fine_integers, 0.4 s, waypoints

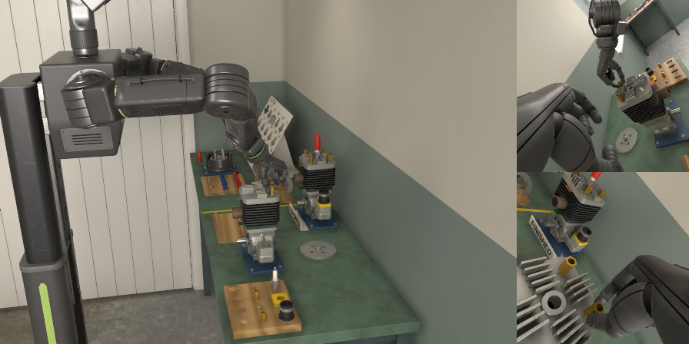R 514 -28 232, 3 2 -100, 92 40 3, 3, tips 13 27 105, 13 49 106, 5 37 62, -8 33 55, -18 33 50. L 447 228 313, 12 -29 -95, -35 88 -31, 18, tips 14 -18 90, 14 -60 91, 5 -36 62, -8 -34 55, -18 -32 50. Base. Camera 230 -1392 776, 17 93 -34, 98 -18 -2
51440,-2842,23165,17125,26151,472,304,1293,2719,10456,1318,4895,10570,526,3671,6206,-839,3349,5527,-1789,3286,4970,44712,22809,31341,-5739,29879,-4735,1793,1382,-1789,9027,1401,-6037,9148,522,-3647,6207,-841,-3405,5525,-1818,-3248,4976,0,0,0

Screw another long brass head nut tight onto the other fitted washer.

51425,-2866,23185,18122,25422,559,0,1593,5119,9456,1818,2595,9470,530,3682,5691,-835,3346,5117,-1688,3292,4618,44727,22797,31333,-5739,29882,-4725,1835,1379,-1782,9028,1412,-6006,9142,524,-3653,6165,-844,-3420,5527,-1743,-3267,5015,3,1,1
